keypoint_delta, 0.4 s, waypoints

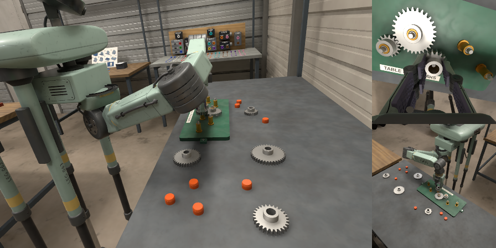R 29 314 865, -3 100 0, 7 1 -100, 28. Base. Camera 387, -5 41 91, 99 11 0

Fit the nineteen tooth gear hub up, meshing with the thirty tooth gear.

R500508502500501488499500508 B500500500
